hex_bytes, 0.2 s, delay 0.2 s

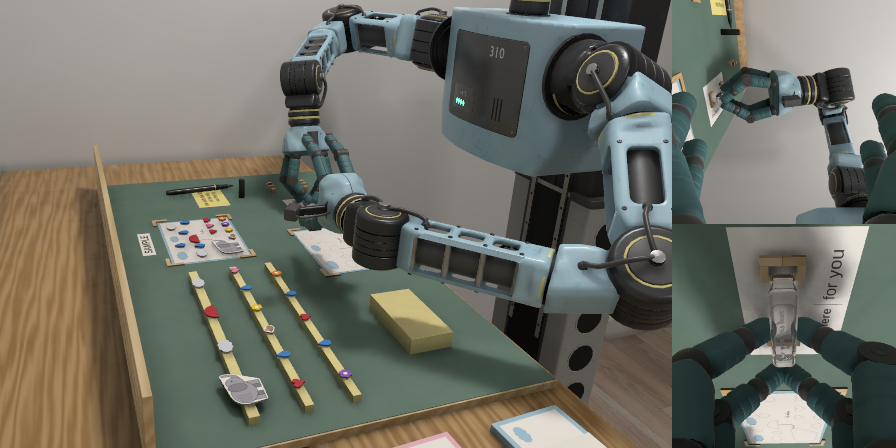R -31 409 1151, 10 97 -24, 93 0 38, 9, tips 19 -12 130, 19 12 131, -19 5 130, -19 -6 130. L -12 309 936, -38 0 93, 0 -100 0, 112, tips 19 66 131, 19 -65 131, -19 -65 131, -19 65 131. Base. Camera 451, 2 37 93, 100 -5 0

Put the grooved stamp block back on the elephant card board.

8037F7829800800800FFF80080080080080080080080080080080D806800800800800800800000800800800800800800800800800800800800800800800
